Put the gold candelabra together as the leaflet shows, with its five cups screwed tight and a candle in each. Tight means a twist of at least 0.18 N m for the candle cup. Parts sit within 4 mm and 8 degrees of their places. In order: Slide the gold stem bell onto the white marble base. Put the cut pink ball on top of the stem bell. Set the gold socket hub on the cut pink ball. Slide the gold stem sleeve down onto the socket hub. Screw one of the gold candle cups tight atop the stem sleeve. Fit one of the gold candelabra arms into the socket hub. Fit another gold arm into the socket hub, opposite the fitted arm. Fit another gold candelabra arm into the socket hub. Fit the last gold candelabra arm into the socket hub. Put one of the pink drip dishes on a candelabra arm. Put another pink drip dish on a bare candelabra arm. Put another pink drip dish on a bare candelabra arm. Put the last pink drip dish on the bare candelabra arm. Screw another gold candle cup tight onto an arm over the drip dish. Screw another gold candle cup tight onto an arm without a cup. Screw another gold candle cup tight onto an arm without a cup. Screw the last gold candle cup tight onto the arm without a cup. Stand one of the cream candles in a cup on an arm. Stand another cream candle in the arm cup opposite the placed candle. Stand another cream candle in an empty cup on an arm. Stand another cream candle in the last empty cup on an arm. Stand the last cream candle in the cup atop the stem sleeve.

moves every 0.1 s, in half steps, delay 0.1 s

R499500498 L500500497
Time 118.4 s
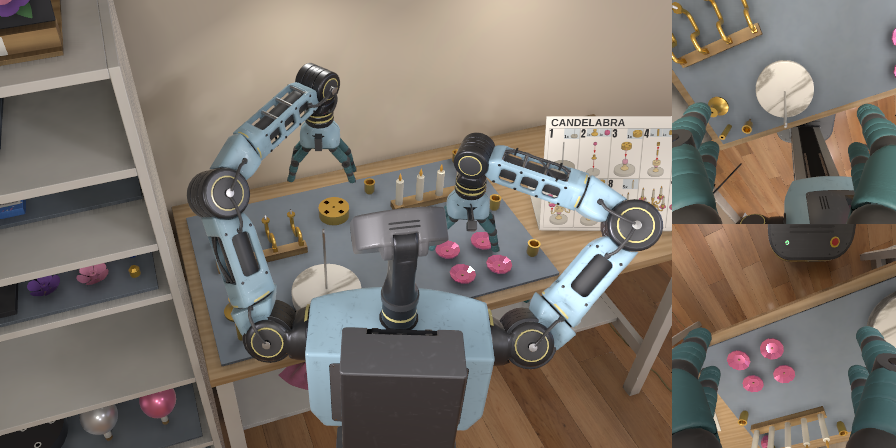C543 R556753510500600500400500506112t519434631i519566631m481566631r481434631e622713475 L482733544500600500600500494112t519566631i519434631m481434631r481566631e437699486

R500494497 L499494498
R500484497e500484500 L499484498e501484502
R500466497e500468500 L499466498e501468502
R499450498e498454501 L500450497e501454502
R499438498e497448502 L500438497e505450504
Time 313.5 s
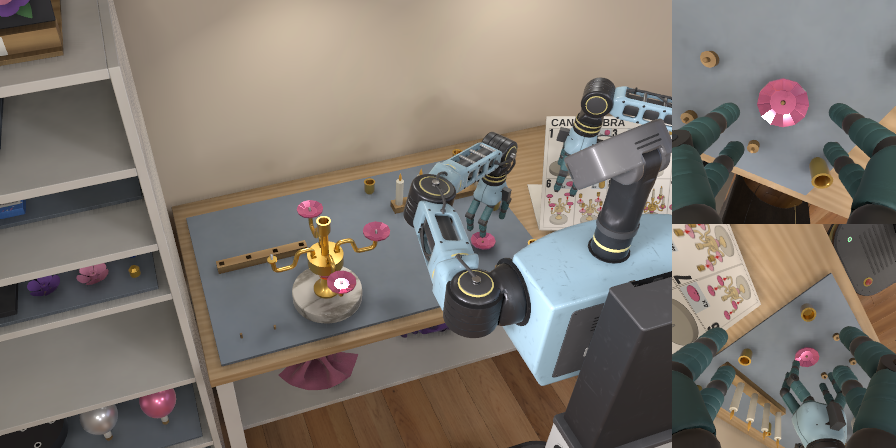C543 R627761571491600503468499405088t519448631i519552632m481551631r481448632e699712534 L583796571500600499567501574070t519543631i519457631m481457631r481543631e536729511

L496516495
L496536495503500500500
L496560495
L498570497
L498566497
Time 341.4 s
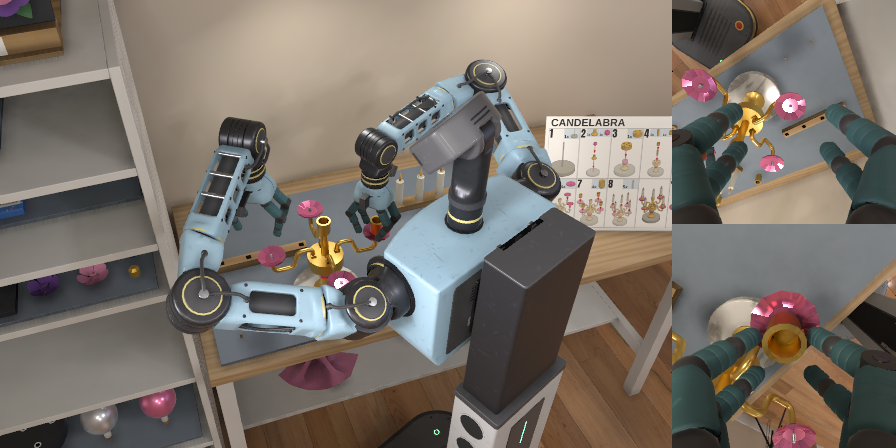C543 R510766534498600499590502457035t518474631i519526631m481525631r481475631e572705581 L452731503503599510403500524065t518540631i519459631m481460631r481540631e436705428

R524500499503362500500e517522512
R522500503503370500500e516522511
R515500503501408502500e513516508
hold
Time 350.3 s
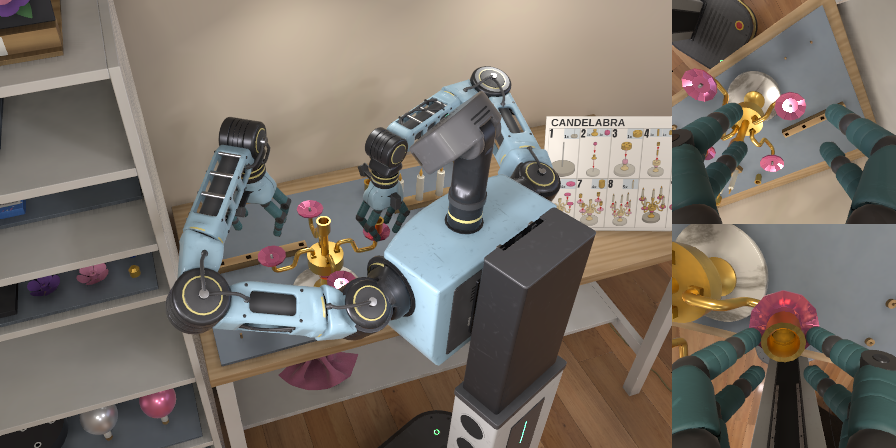C543 R514766534497600498583503555035t518474631i519526631m481525631r481475631e575711583 L452731503503599510403500524065t518540631i519459631m481460631r481540631e436705428

hold
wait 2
R502498499500502500500t500511500i500489500m500490500r500510500
R499498498500502497500t500506499i500490498m500491498r500509498
R499500498500504497500t500502500i500496500m500497500r500503500
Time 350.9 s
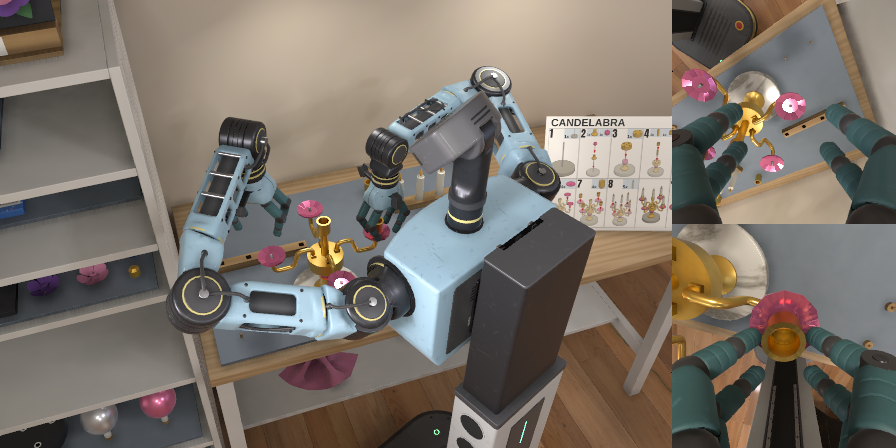C543 R515766534497600498583503556031t518476631i519524631m481524631r481476631e575711583 L452731503503599510403500524065t518540631i519459631m481460631r481540631e436705428

R499500498500508500500t500498500i500500499m500496500r500504500
R498500497500524500500
R495500496500544500500
R489500496499578498500t500506498i500489497m500493497r500507497
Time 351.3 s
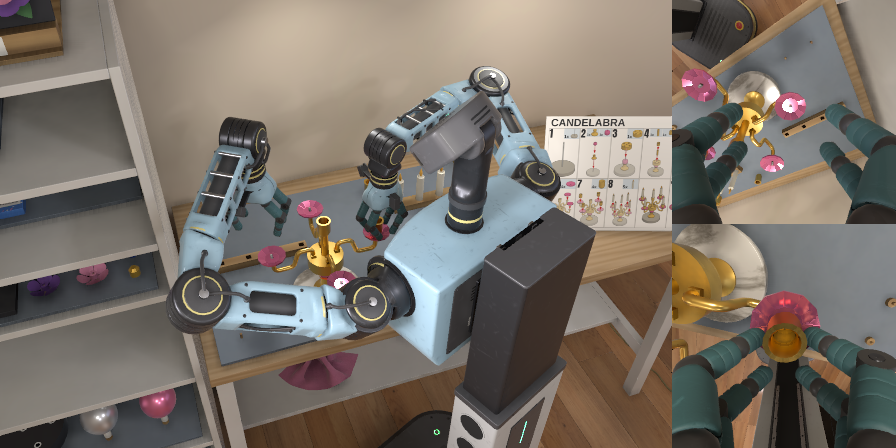C543 R514766534498600499586502551029t518478631i519523631m481517631r481483631e574710583 L452731503503599510403500524065t518540631i519459631m481460631r481540631e436705428

R485500497497608500500t500517494i500474490m500479490r500521490e488482491
R482500499497628500500t500525489i500463480m500468480r500532480e488480491
R480500503497636500500t500525488i500462478m500471481r500529481e490476490
R480500507497638500500t500525488i500461477m500476484r500524484e490480490
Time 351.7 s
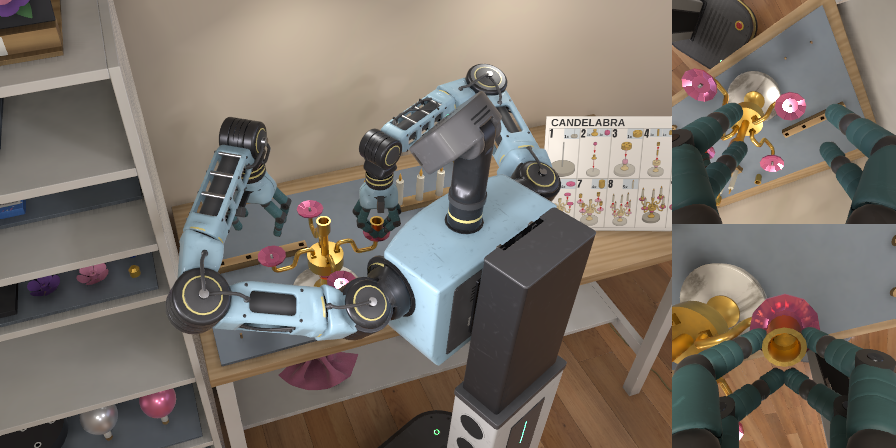C543 R511766534498600499600502494023t518481630i519520630m481505626r481495626e572708582 L452731503503599510403500524065t518540631i519459631m481460631r481540631e436705428

R484500512499638498500e494482492
R487500515499636498500e500482493
R489500518497636500500t501524489r500524484e505480494
R495500519497636500500e509480496
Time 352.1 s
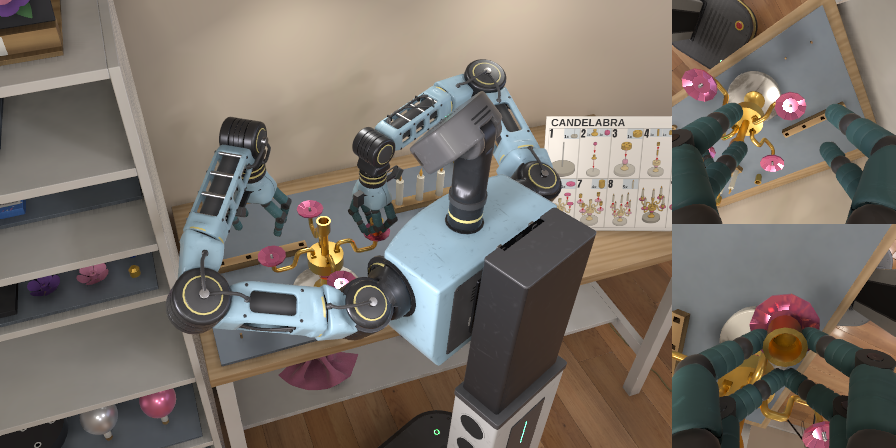C543 R508766536499600499561500421022t518481629i519520630m481505626r481495626e571704580 L452731503503599510403500524065t518540631i519459631m481460631r481540631e436705428

R499500521497638500500e512480496
R503500520499638498500e515482496
R507500520499638498500e516480495
R512500519499636498500e519480495
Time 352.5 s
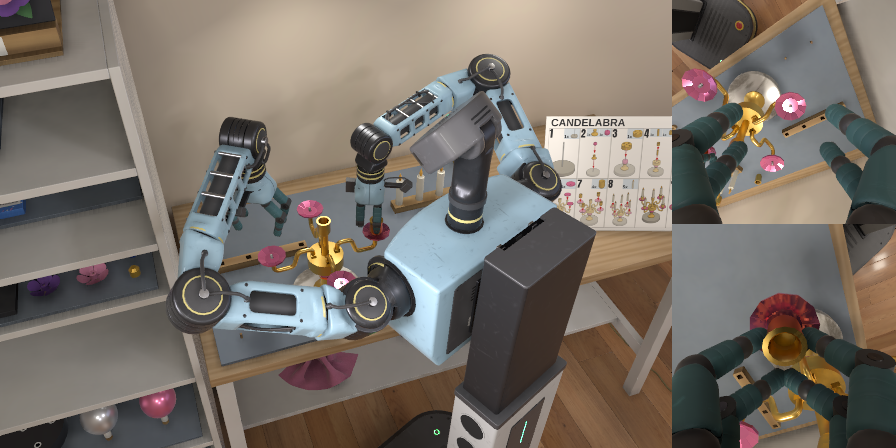C543 R507767539498600498481498402022t519481629i519520630m481505626r481495626e573700580 L452731503503599510403500524065t518540631i519459631m481460631r481540631e436705428

R517500515497636500500e522478496
R521500511497638500500e522476493
R523500507496638498500e521476491
R524500505498638497500e520474490
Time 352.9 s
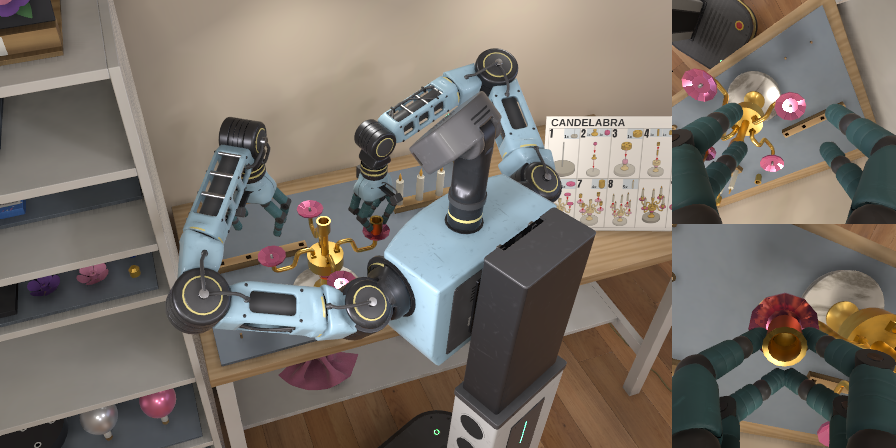C543 R510767542498600499414497449022t519481629i519520630m481505626r481495626e577696579 L452731503503599510403500524065t518540631i519459631m481460631r481540631e436705428

R524500499498636497500e516474488
R524498495498636497500e515470483
R523498490496636498500e514468482
R522498486499638498500e509466478
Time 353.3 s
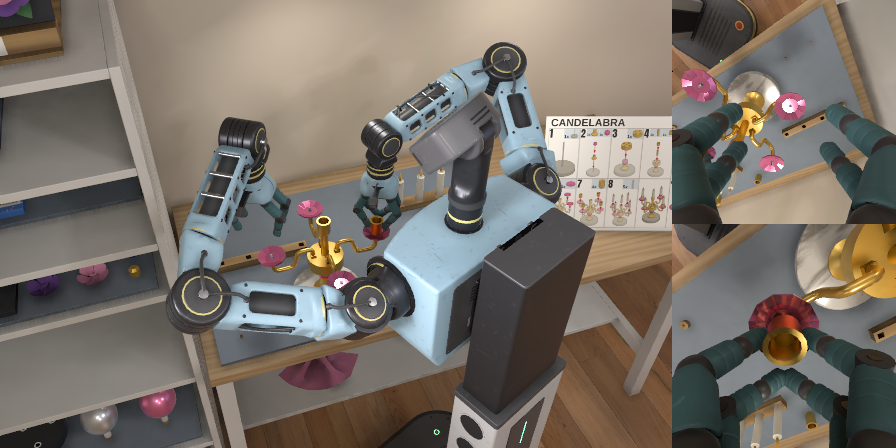C543 R513767543498600499405499532022t519481629i519520630m481505626r481495626e580691576 L451731503503599510403501524065t518540631i519459631m481460631r481540631e436705428

R519498483499638498500e503464475
R514498479498638497500e498462471
R510498477496636498500e495460466
R506498478496636498500e489458463
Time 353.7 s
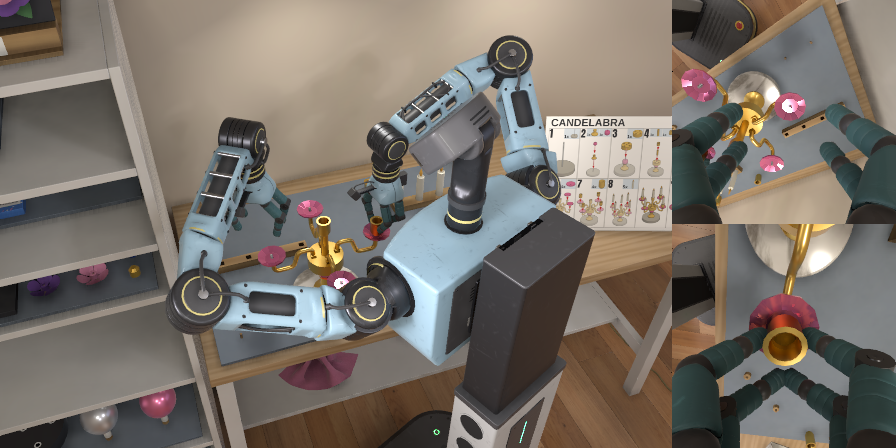C543 R516767540498600499462500592022t519481629i519520630m481505626r481495626e581685572 L451731503503599510403501524065t518540631i519459631m481460631r481540631e436705428

R501498479497636500500t499524489i501460476m500476484e486456458
R497498480497638500500e482456453
R494498482499632498500e480460450
R495498486499598498500e484472459
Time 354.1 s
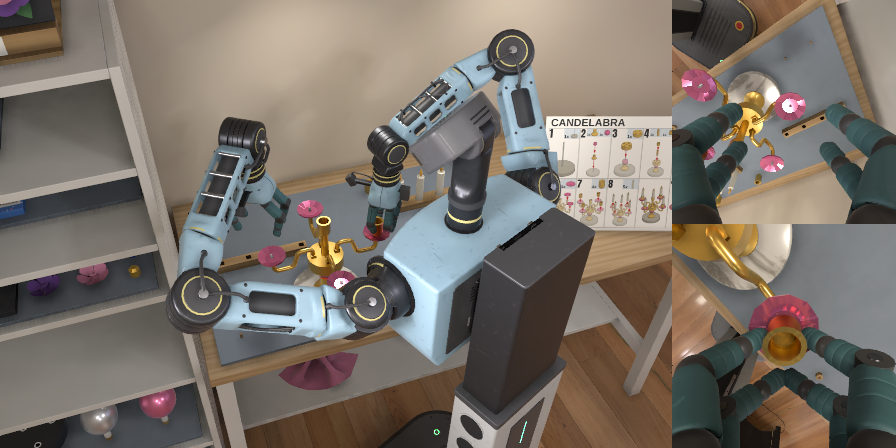C543 R516767536498600499544502590022t518481630i519520630m481505626r481495626e579677564 L451731503503599510403501524065t518540631i519459631m481460631r481540631e436705428

R497498492500558500500e489484476
R500498497498526501500e496494491
hold
hold
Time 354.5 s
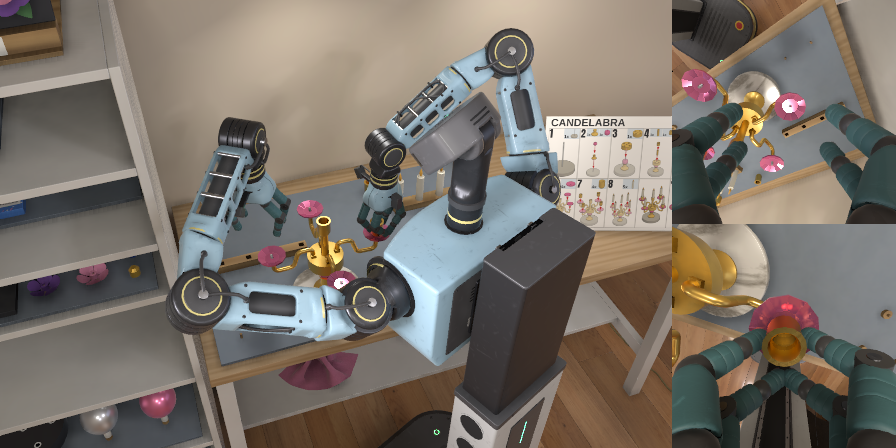C543 R514767534498600499579502561022t518481630i519520630m481505626r481495626e577673559 L451731503503599510403500524065t518540631i519459631m481460631r481540631e436705428

hold
R504500499500496500500t500513496i501478491m500487493r500513493
R504500499500494500500t500499500i500499500m500499500r500499500
R504500499500490500500t500498500i500502500m500502500r500498500
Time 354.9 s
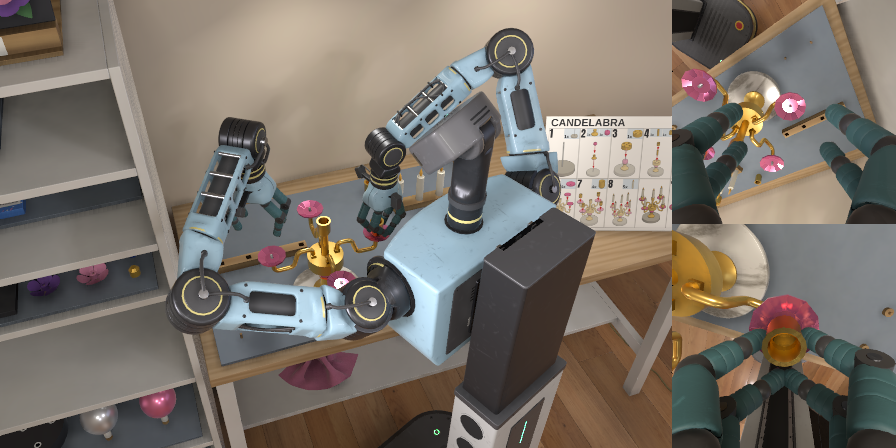C543 R514767535498600499580502561023t518481630i519520630m481505626r481495626e577673559 L451731503503599510403500524065t518540631i519459631m481460631r481540631e436705428

R506498501501484502500t500496500i500504500m500504500r500496500
R507498502501470502500t500495500i500505500m500511502r500489502
R508498504501452502500t500494501i500505500m500514503r500486503
R510500510501424502500t500498500i500502500m500514503r500487503
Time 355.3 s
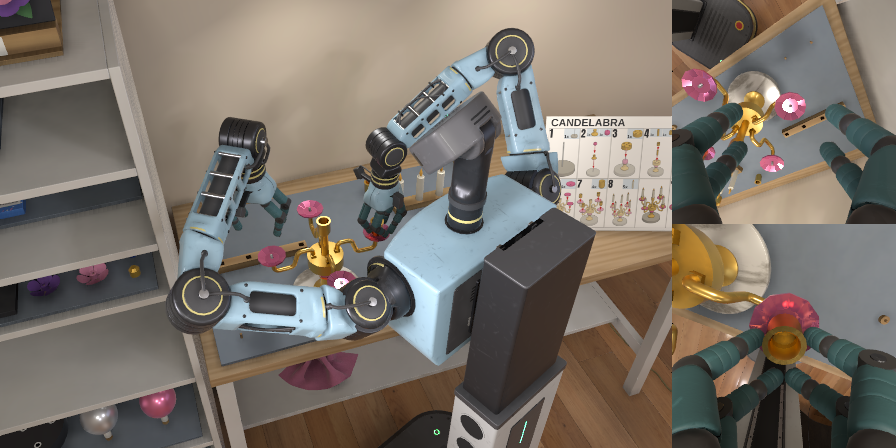C543 R515767535498600499573502568031t518476630i519524631m481510627r481490627e578674560 L452731503503599510403500524065t518540631i519459631m481460631r481540631e436705428

R511500514501400502500t500500501m500510502r500490502e513532538
R511500517504384502500
R509498518504378502500m500504501r500496501
R503498518504378502500e512540539
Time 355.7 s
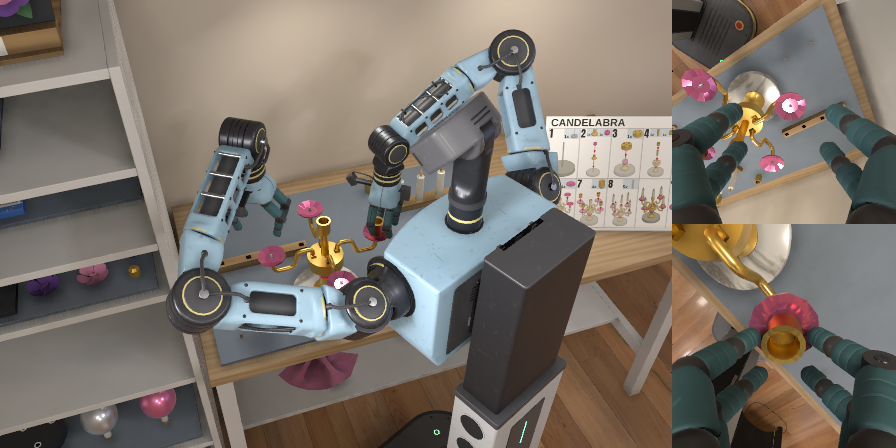C543 R516767537498600499526502597036t518474631i519526631m481523630r481477630e580679567 L452731503503599510403500524065t518540631i519459631m481460631r481540631e436705428

R499498518501378502500e508540534
R496500518503378500500e502536529
R493500518503376500500e499536526
R490500513504376502500e494534522
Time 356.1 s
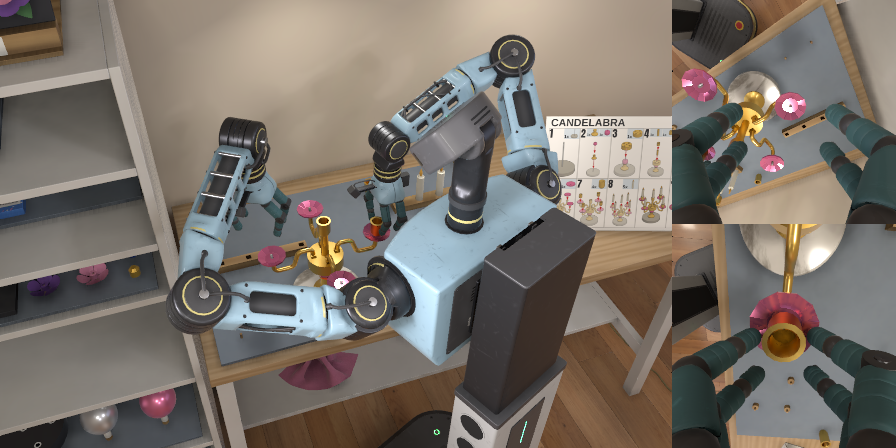C543 R516766540498600499452500588035t518474631i519526631m481525631r481475631e582686573 L452731503503599510403500524065t518540631i519459631m481460631r481540631e436705428

R486500511504376502500e490532520
R483500508504378502500e486530518
R484500505503378500500e484528515
R483498501503378500500e481526512
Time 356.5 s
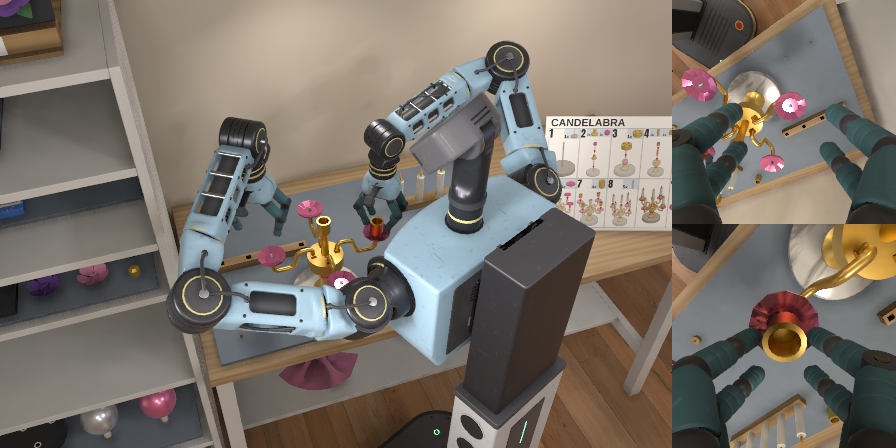C543 R513767543497600499405498530035t518474631i519526631m481525631r481475631e581692577 L452731503503599510403500524065t518540631i519459631m481460631r481540631e436705428

R485498497503384500500e482524509
R490498497501418502500e488516507
R496500498
hold
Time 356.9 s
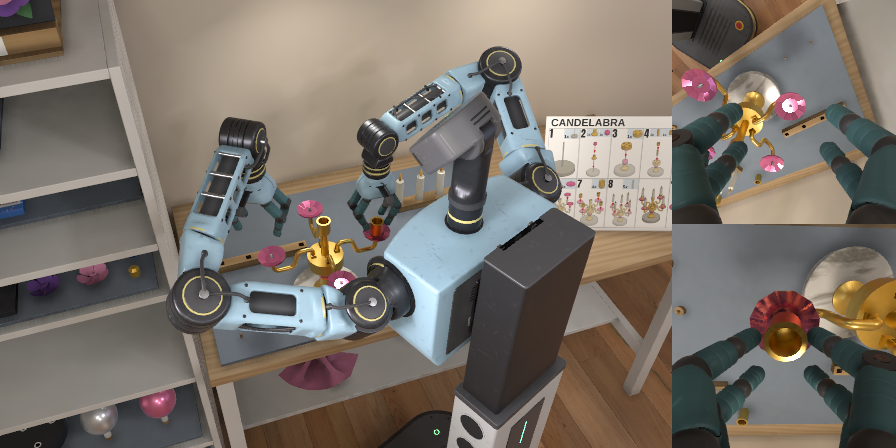C543 R510766543498600499407498462035t518474631i519526631m481525631r481475631e578696578 L452731503503599510403500524065t518540631i519459631m481460631r481540631e436705428

hold
hold
Rt501511500i500489500m500489500r500510500
R503500498500502500500t501507498i500491498m500491498r500509498
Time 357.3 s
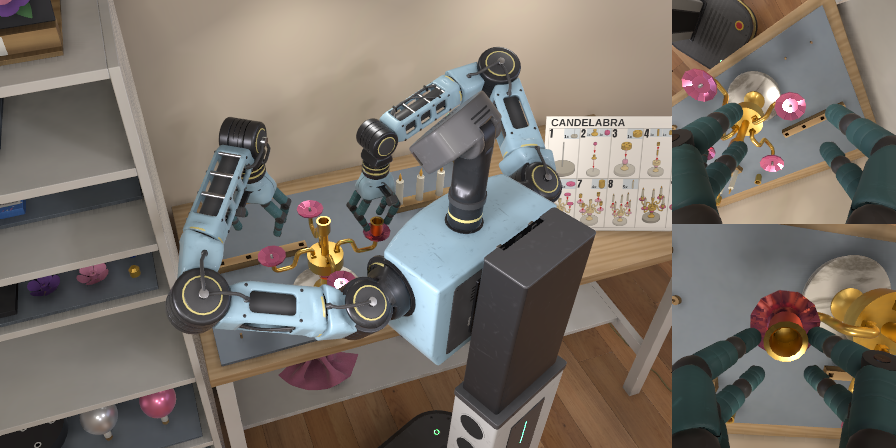C543 R510767543498600499409497458035t518475631i519526631m481525631r481475631e578696579 L452731503503599510403500524065t518540631i519459631m481460631r481540631e436705428

Rt500504499i500497500m500497500r500503500
R503500498500504500500i500502500m500496501r500504501
R503500498500504500500t500499500
R504500499500510500500
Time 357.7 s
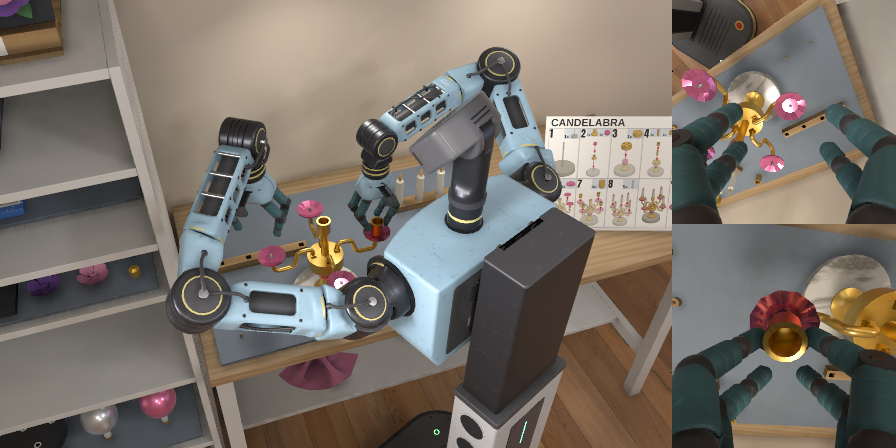C543 R510767543498600499409497459028t518479631i519524631m481518631r481482631e578696579 L452731503503599510403500524065t518540631i519459631m481460631r481540631e436705428

R508500501500536500500t500507498i500487496m500491496r500510496
R513500500500564500500t500516495i500475491m500480490r500520490
R516500501500582500500t500520492i500469486m500474485r500526485e512484493
R516500498497584500500t500521491i500467485m500478487r500522487e513482490
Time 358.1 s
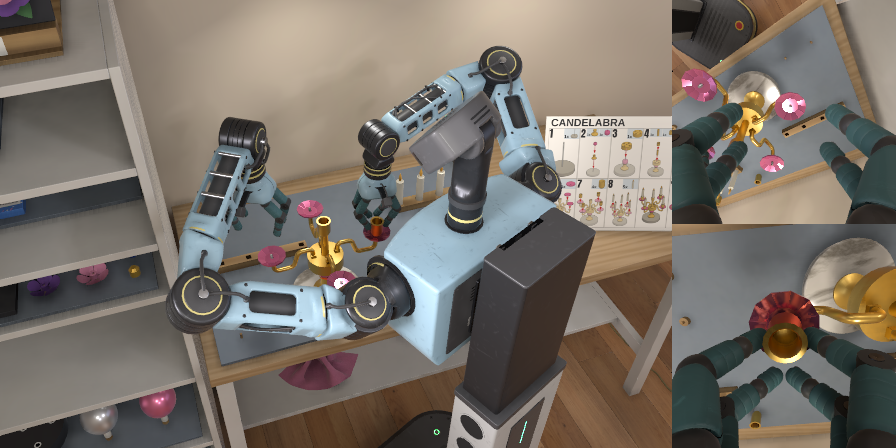C543 R511767543498600499401498483024t518481630i519521630m481506627r481494627e578695578 L452731503503599510403500524065t518540631i519459631m481460631r481540631e436705428

R512500499497560500500t500523489i500465481m500478486r500521486
Rt500525487i500462478m500476483r500524483
Rt500525488
hold
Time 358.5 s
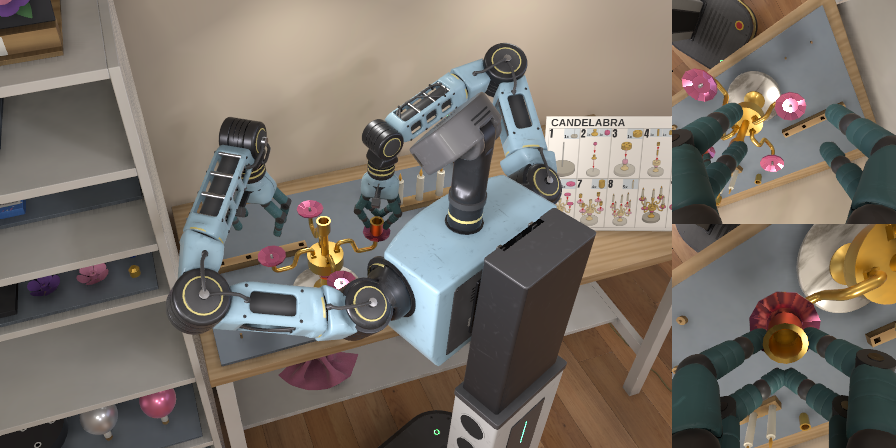C543 R513767543498600499401498516023t518482630i519521630m481505626r481495626e580693577 L452731503503599510403500524065t518540631i519459631m481460631r481540631e436705428

hold
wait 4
R506500498500534500500
R511500494500568500500
R514500492499590498500e506478488
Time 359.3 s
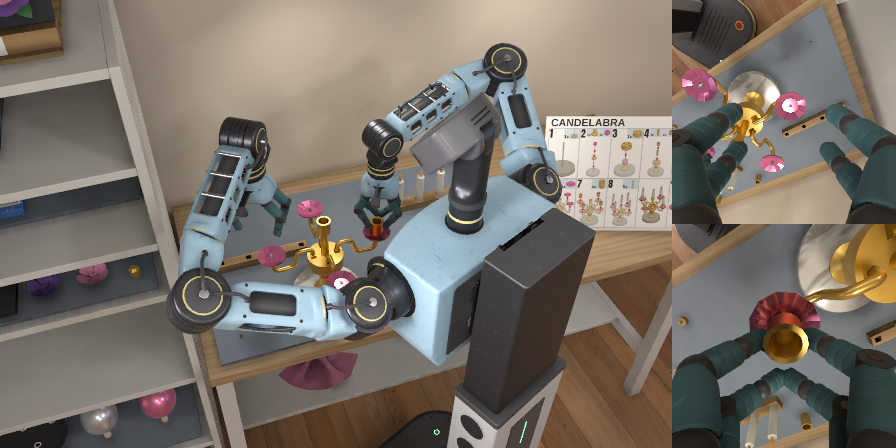C543 R513767543498600499402498521023t518482630i519521630m481505626r481495626e580693577 L452731503503599510403500524065t518540631i519459631m481460631r481540631e436705428

R513500490499590498500e502476486
R508500494499564498500e502482489
R505500496e499492496
Re500498500
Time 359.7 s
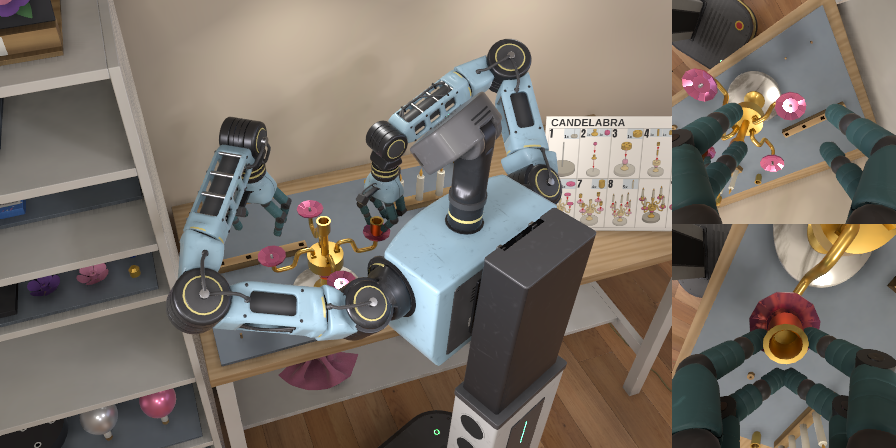C543 R515767541498600499425499566023t518482630i519521630m481505626r481495626e581689575 L452731503503599510403500524065t518540631i519459631m481460631r481540631e436705428

hold
hold
R505500494500534500500
R507500490497566500500
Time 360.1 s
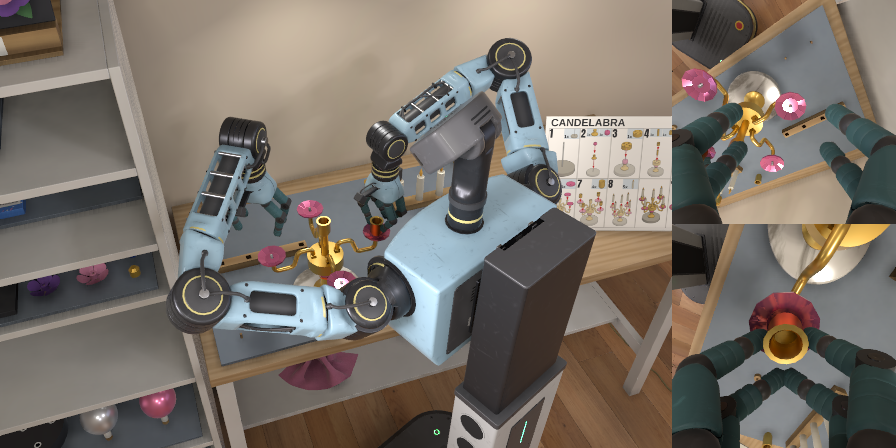C543 R515767541498600499429499570023t518482630i519521630m481505626r481495626e581689575 L452731503503599510403500524065t518540631i519459631m481460631r481540631e436705428

R509500486497590500500e498474481
R506500485497590500500e496472478
R504500489499564498500
hold
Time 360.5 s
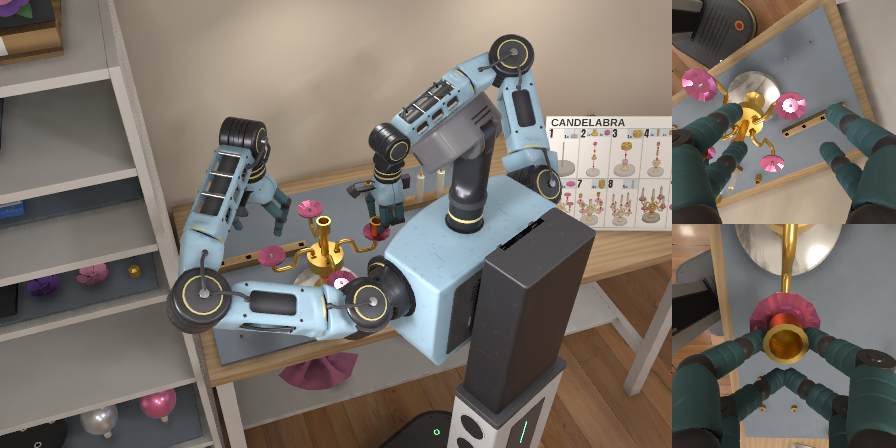C543 R516767539498600499472500596023t518482630i519521630m481505626r481495626e582685572 L452731503503599510403500524065t518540631i519459631m481460631r481540631e436705428

hold
hold
Ri499461478m500476484r500524484
R502500499500504500500i499461478
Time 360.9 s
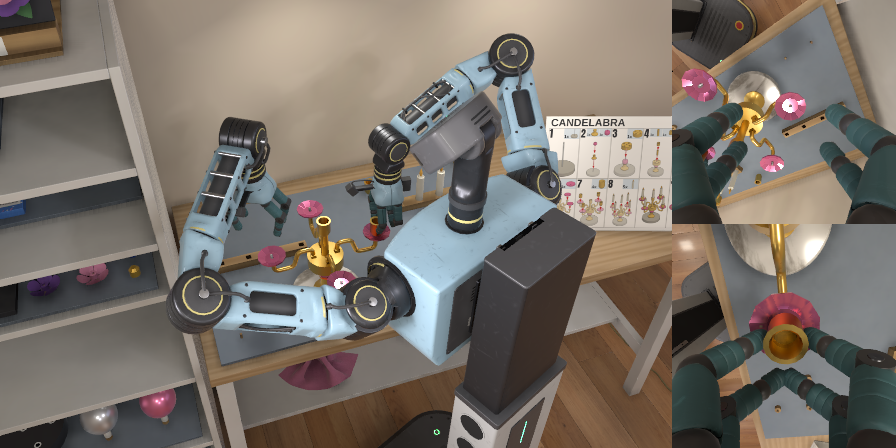C543 R516767539498600499479501598022t518482630i519521630m481505626r481495626e581684571 L452731503503599510403500524065t518540631i519459631m481460631r481540631e436705428

R502500496500526500500t501524489i499461478
R502500493500548500500i499461478
R502500489497564500500i499462478
R502500489497566500500i498462478e493478478
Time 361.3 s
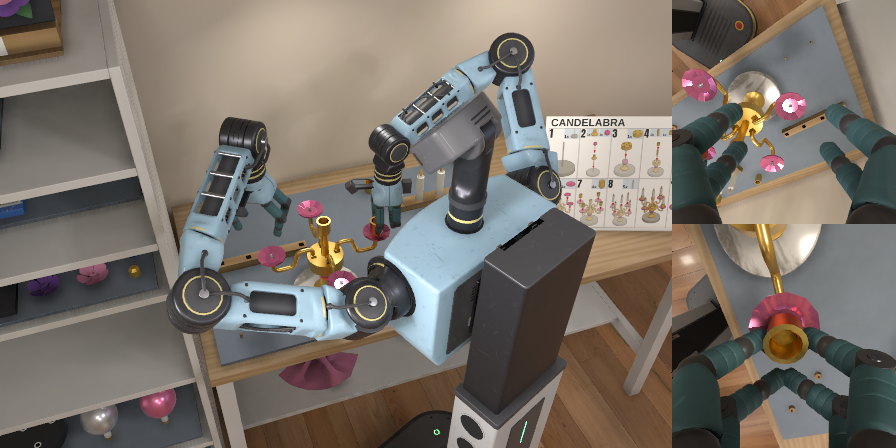C543 R516767538498600499497501600022t518482630i519521630m481505626r481495626e581683570 L452731503503599510403500524065t518540631i519459631m481460631r481540631e436705428

R501500492499548498500i498462478
Ri498462478
R502500499500508500500i498462478
Ri498462478
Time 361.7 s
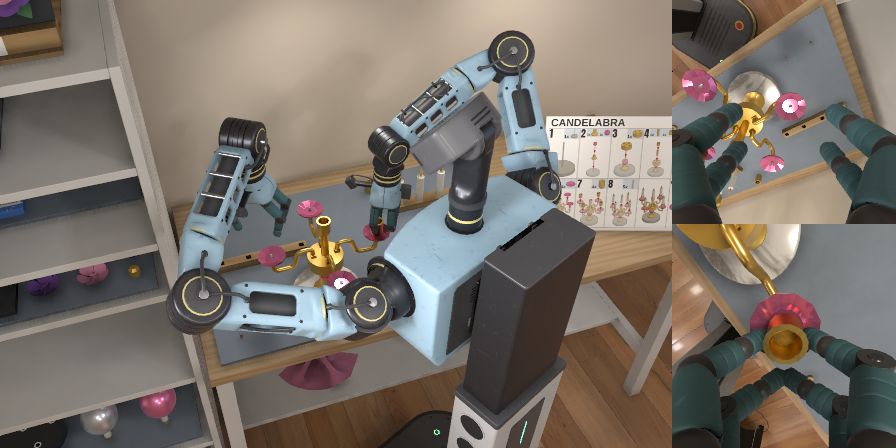C543 R516767537498600499523501597022t518482630i519521630m481505626r481495626e580679567 L452731503503599510403500524065t518540631i519459631m481460631r481540631e436705428

Ri498462478
Rt501519492i499469485m500481488r500519488
R503500500500502500500t500507498i499489497m500493497r500507497
Rt500499500i500501500m500501500r500499500
Rt500497500i500503500m500503500r500497500
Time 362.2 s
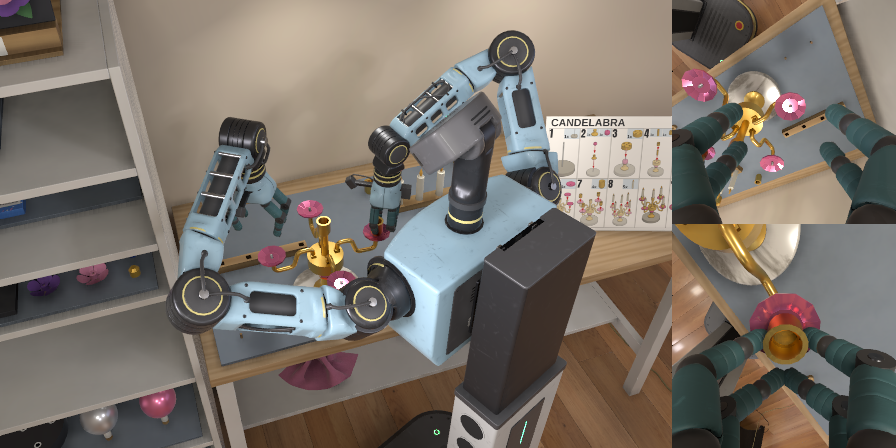C543 R516767537498600499523502597024t518481630i519521631m481506627r481494627e580679567 L452731503503599510403500524065t518540631i519459631m481460631r481540631e436705428

R503498500t500495500i500505500m500505500r500495500
R503482500t500490501i500508500m500516503r500484503
R503464500t501492501m500517503r500483503
R508448511t501496501i500502500m500515503r500485503
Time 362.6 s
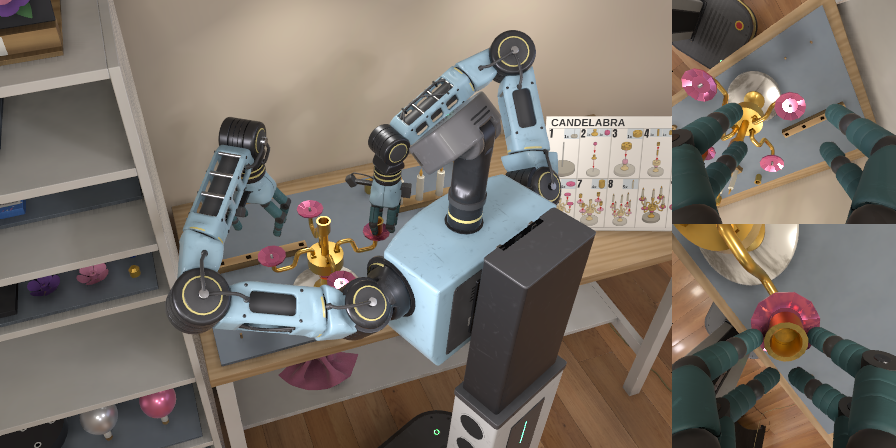C543 R516765537498600499524502597038t518474630i519528631m481515628r481485628e581679567 L451731503503599510403500524065t518540631i519459631m481460631r481540631e436705428

R519444528500502500500m500509502r500491502
R538452564500508500500m500505501r500495501
R555466599500512500500m500503501r500497501
R569482624500520500500e604566541
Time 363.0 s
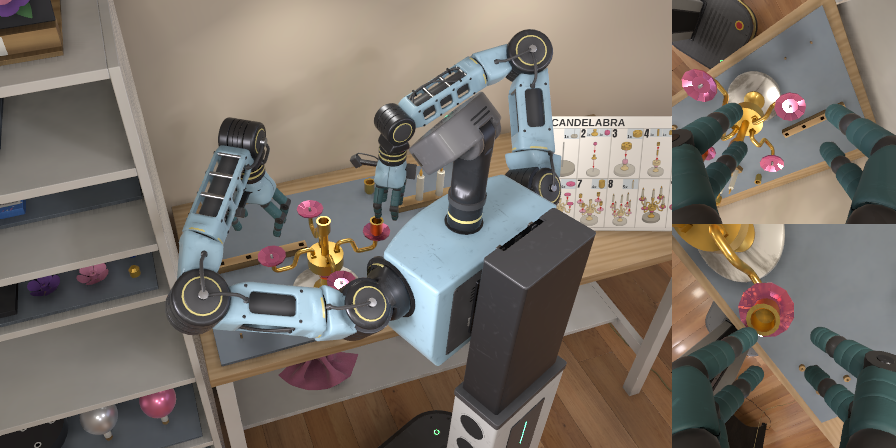C543 R520756544498600499526502596041t519472631i519529631m481526631r481474631e589680568 L451731503503599510403501524065t518540631i519459631m481460631r481540631e436705428

R574494634502528499500e604586541
R577500637503532498500m500501500r500499500e597596535
R578502639502534496500e583588520
R578502639502534496500e573580510
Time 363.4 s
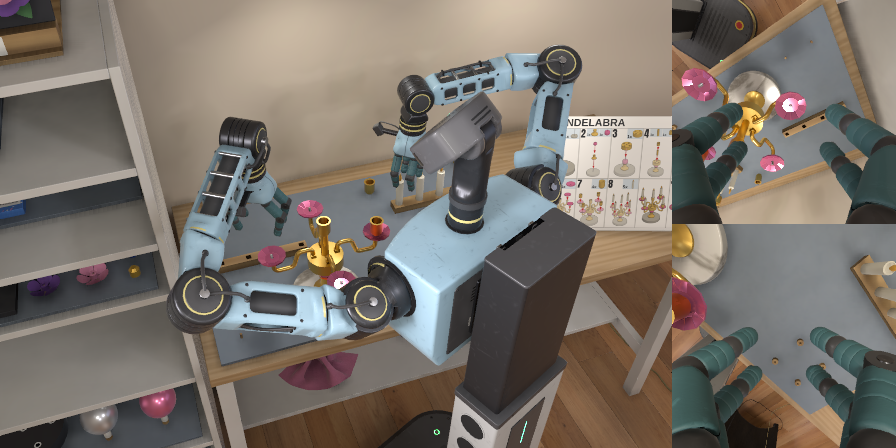C543 R533755568497600498542503591040t519472631i519529631m481528631r481472631e608694575 L452731503503599510403500524065t518540631i519459631m481460631r481540631e436705428

R578502639502536496500e560570502
R577504637503536498500e546556498
R577506637503534498500e534538495
R576518636503534498500e523532497
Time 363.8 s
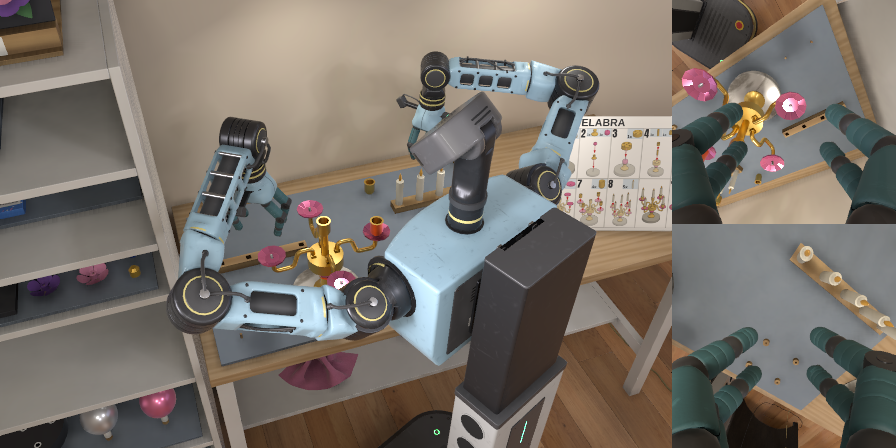C543 R546755593497600498560503580040t519472631i519529631m481528631r481472631e621707576 L452731503503599510403500524065t518540631i519459631m481460631r481540631e436705428

R574534634503534498500e512536503
R572552631502534496500e500528507
R571566627502534496500e493526510
R566576620505534496500e485524514
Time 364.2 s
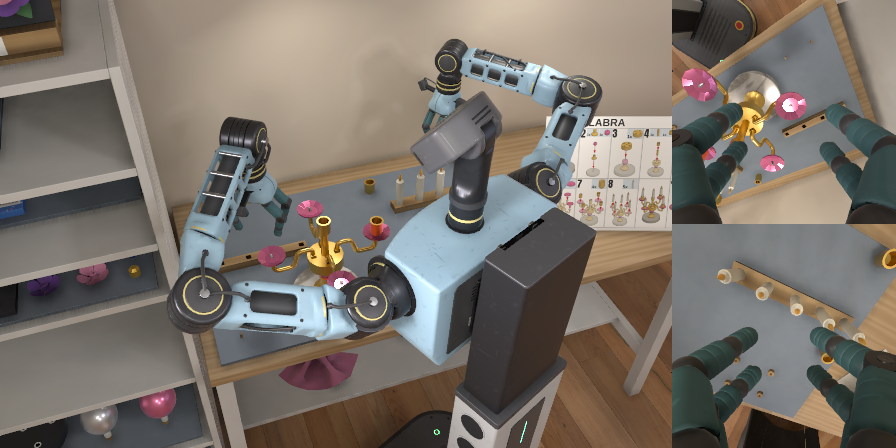C543 R559762617498600498575503566040t519472631i519529631m481528631r481472631e624713576 L452731503503599510403500524065t518540631i519459631m481460631r481540631e436705428

R563586616505534496500e477518515
R562594611503534498500e464518522
R561596610503534498500e454524525
R555596602504532499500
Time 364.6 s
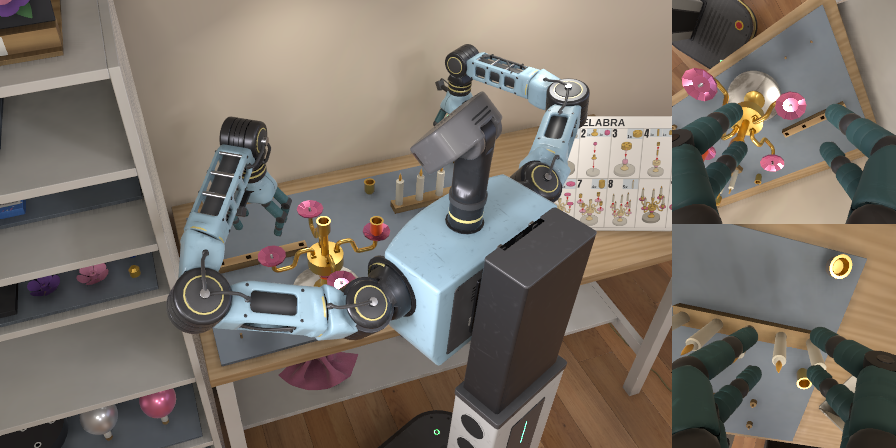C543 R570777638499600498587502548040t519472631i519529631m481528631r481472631e620717579 L452731503503599510403500524065t518540631i519459631m481460631r481540631e436705428

R549592591504530499500
R538574569504524499500
R528552549504516499500
R515528526504508499500
